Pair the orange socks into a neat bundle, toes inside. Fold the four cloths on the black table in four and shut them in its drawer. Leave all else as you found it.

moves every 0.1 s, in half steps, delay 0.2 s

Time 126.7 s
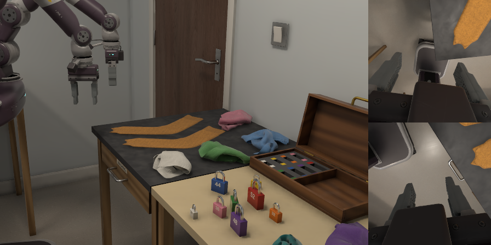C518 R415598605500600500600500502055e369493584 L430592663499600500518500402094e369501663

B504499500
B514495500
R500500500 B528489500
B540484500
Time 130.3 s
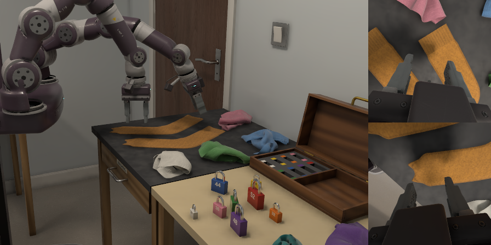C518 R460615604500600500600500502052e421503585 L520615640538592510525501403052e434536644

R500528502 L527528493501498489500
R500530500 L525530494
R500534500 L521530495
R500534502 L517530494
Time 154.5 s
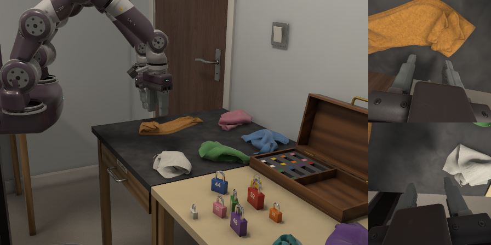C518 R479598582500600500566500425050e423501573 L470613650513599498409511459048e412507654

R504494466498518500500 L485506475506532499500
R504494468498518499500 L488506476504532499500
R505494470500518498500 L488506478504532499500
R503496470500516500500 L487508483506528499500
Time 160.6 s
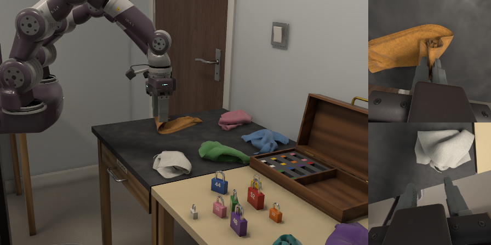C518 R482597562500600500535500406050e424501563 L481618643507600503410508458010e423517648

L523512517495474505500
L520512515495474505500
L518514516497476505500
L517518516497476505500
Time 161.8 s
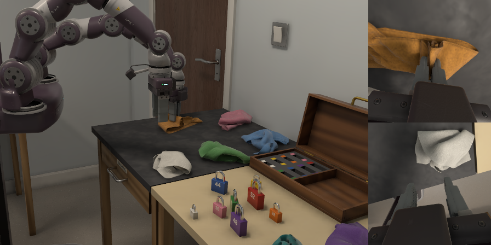C518 R482597562500600500535500406050e424501563 L492627651496600496436495423010e434534655

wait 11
L498498500500498498511
L501498506503500495500
L507496513507500494522
L510496516509500494500
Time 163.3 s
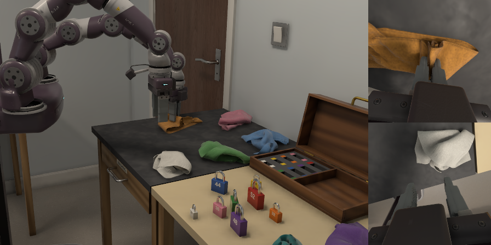C518 R482597562499600500535500406050e424501563 L492627651497600496436495423018e434533655

L513496519511500493500
L516496521510500491500
L519496524510500491505
L520494528510500491500
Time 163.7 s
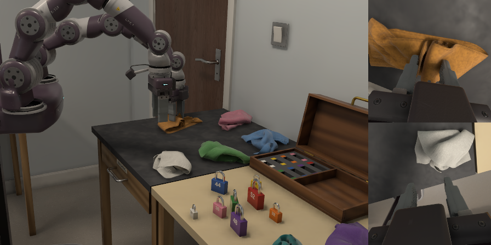C518 R482597562499600500535500406050e424501563 L495627654501600502436503423040e434533654

L520492528512500491503
L519482526512500489500
L516466523512500489500
L514446521514498490500
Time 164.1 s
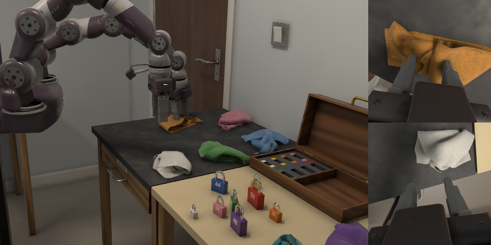C518 R482597562500600500535500406050e424501563 L499626659508599510436513424048e434534655

L513436519512500491500
L507456513507500494500
L501484506503500497503
hold
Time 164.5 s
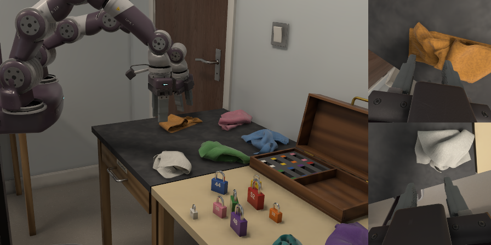C518 R482597562499600500535500406050e424501563 L503616664516597519438524426048e432528655

L498500500500500500500
hold
hold
L504504507487502499500
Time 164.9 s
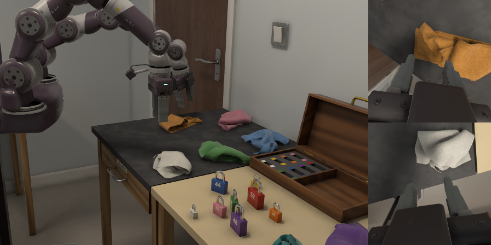C518 R482597562499600500535500406050e424501563 L504614665517597520438526426051e431527655

L510510516476502496496
L512514522472502495500
L509516520470504495500
L508514516469504493500
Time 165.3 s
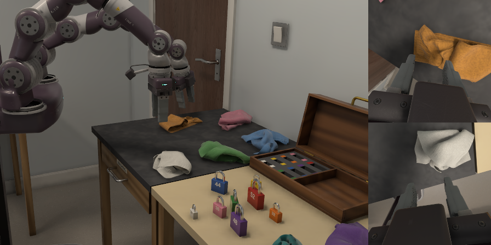C518 R482597562500600500535500406050e424501563 L505615666518598512438520424047e432528658

L509514512471504493497
L506516509472504495500
L504516507472502495500
L503516503472502495500
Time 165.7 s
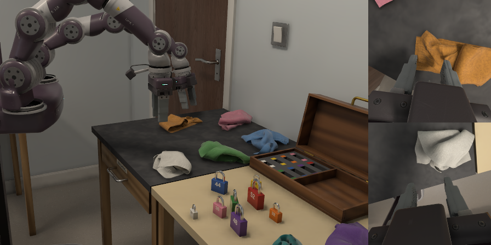C518 R482597562500600500535500406050e424501563 L508619670522597489436506423044e433532667

L502516500474504494500
L500518498483502496500
L498522499493500498497
L498522499500500498497
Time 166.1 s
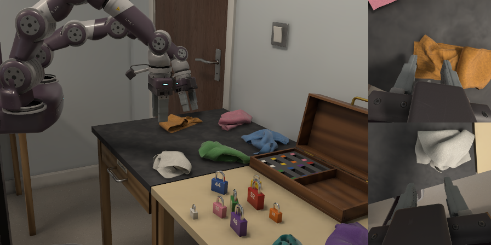C518 R482597562500600500535500406050e424501563 L509623670525591468434491425044e434540675

L498524499
L498526500
L498524500
L498514500
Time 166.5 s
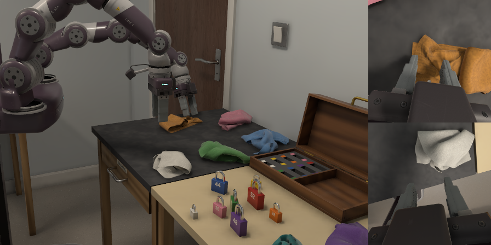C518 R482597562500600500535500406050e424501563 L509628670525591466434490425041e435542675

hold
hold
hold
hold
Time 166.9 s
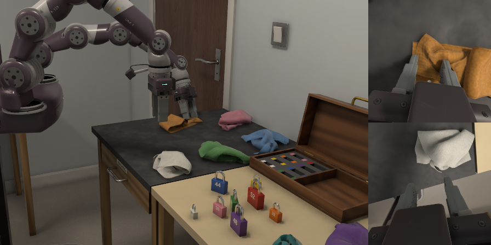C518 R482597562500600500535500406050e424501563 L509631670526591467434491425041e435545675

hold
L495502497499500502494
L492502494497500503490
L492502492497502503491
L490502492497502503490
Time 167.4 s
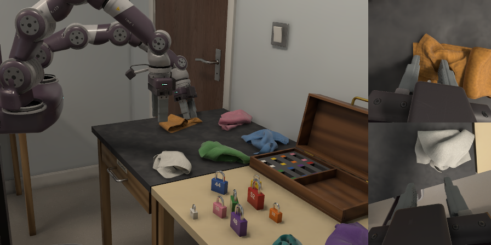C518 R482597562499600500535500406050e424501563 L509631670525591466434490425031e435545675

L490502494497502503500
L490502494497502503492
L492502492495502505500
L492502492495502505494
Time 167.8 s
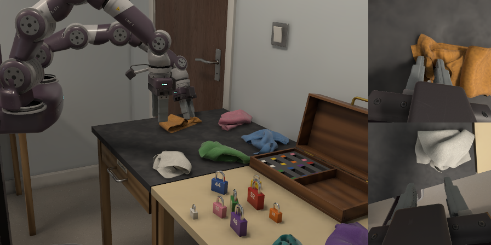C518 R482597562500600500535500406050e424501563 L508632669523590464434488426014e435545675

L492502494
L493502496
L493502496
L493502496
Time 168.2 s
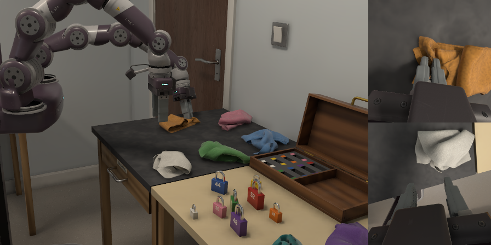C518 R482597562500600500535500406050e424501563 L507632668521590462433485427008e436546676

hold
hold
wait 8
L495488497505498497500
L493474496509496494500
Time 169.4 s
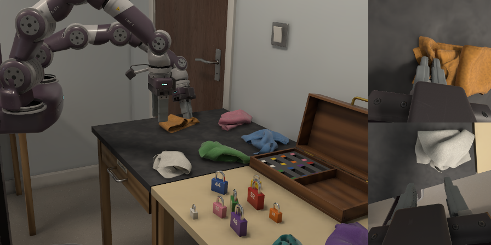C518 R482597562500600500535500406050e424501563 L507632667521590462433484427008e436545675

L492466494510494491500
L492464492512494491500
L486464485516492490500
L480468478517490487500
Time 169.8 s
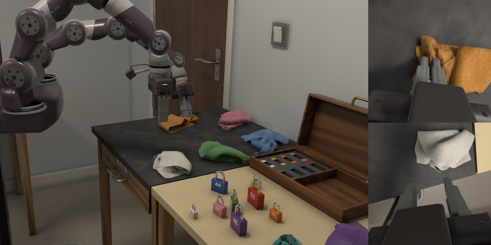C518 R482597562499600500535500406050e424501563 L506627667526591467435491425008e433537673

L476472471517490485500
L473480468517490485500
L471492466517490487500
L471502468517490487500
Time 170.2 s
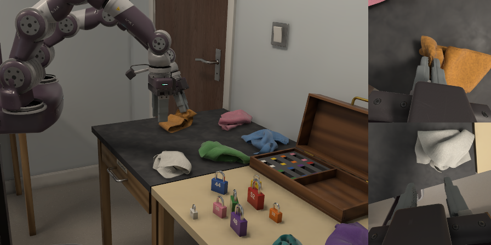C518 R482597562499600500535500406050e424501563 L502621662537591480440507420008e427524666

L480506476516492490500
L489504480510494491500
L495502479506496490500
L488506486508496492500
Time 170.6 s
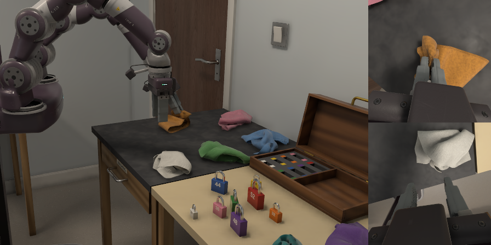C518 R482597562499600500535500406050e424501563 L497620656546588495447523418008e423518658

L481512490511494495500
L483514490513492495500
L485516491513492495500
L492510492511494493500
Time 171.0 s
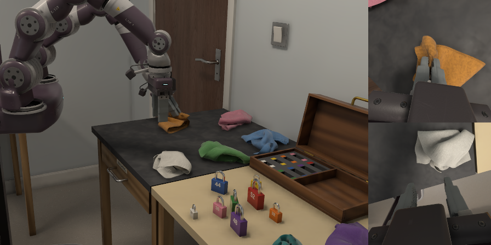C518 R482597562500600500535500406050e424501563 L494623652552585503453532418008e425515652

hold
hold
hold
hold
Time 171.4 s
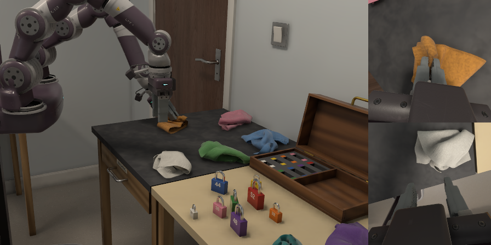C518 R482597562500600500535500406050e424501563 L493625651555583510457539419008e425516649

L498500500
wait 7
L494500493489506507513
L490498484483510513533
L492496484483510513500
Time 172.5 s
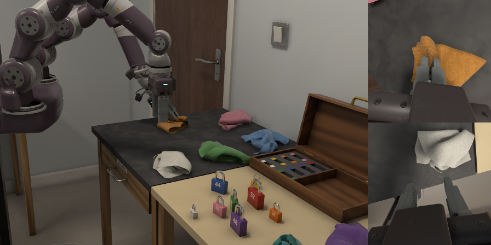C518 R482597562499600500535500406050e424501563 L493625651555583510457539419008e425517649

L489500490488508509500
L489502497490506509500
L488500495489506507500
L484500487487506507500
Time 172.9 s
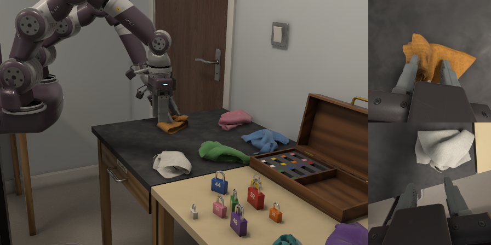C518 R482597562499600500535500406050e424501563 L491625647547588497448525418041e423517653

L479502483485508512505
L478502479483510515500
L476500477483510513500
Re502500500 L475500475486508512500e466534504
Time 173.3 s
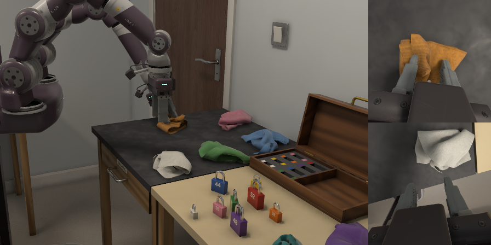C518 R482597562499600500535500406050e424501563 L489625645541590487443514419041e420519654

L479496474490506509500
L476496477491504506500
L478494479491504506500
L478492487496496509500
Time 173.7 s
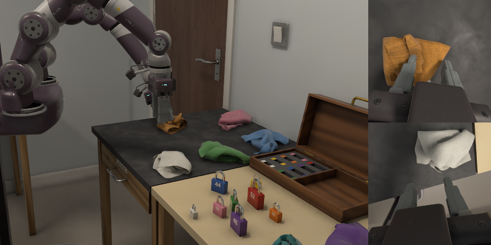C518 R482597562500600500535500406050e424501563 L484625639532591475437500422046e415523655

L478484495503484512503
L476474502509476512500
L476466502510474514500
L476456504510474514500
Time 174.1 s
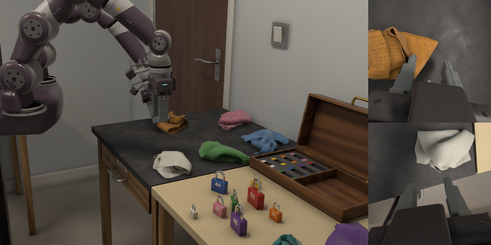C518 R482597562499600500535500406050e424501563 L480623636527593475441495419049e414520654

L477446508512474514500
L478436512512472514500
L477432514512474514500
L482450511508482508500
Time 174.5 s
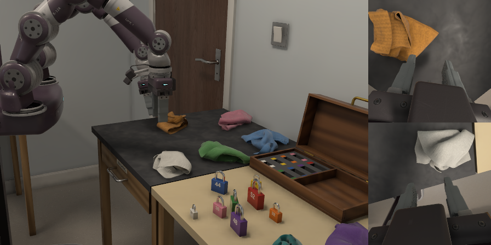C518 R482597562499600500535500406050e424501563 L475614637522597487458497409049e410512651

L491478506503492503500
L499494502500498502500
hold
hold
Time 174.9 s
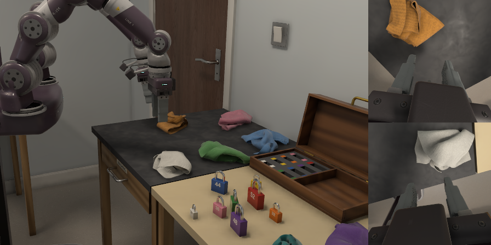C518 R482597562500600500535500406050e425501563 L472604639517598495471500404049e406506650

hold
B499499501
B496493504
B490484510
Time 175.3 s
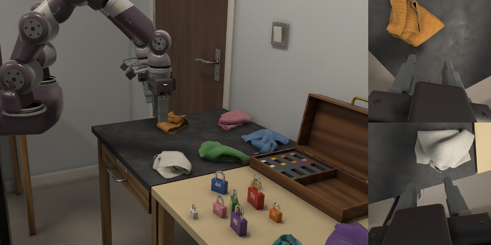C518 R482597562499600500535500406050e424501563 L472604639517598495471500404049e406506650

B484474516
B479465522
B475458526
B472453530
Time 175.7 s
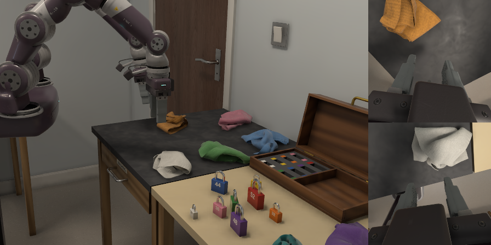C518 R480597558499600500538500408050e423501558 L467604635517598495475500403049e402506645

B469448533
B468445534
L498500498 B467443535
B467443535
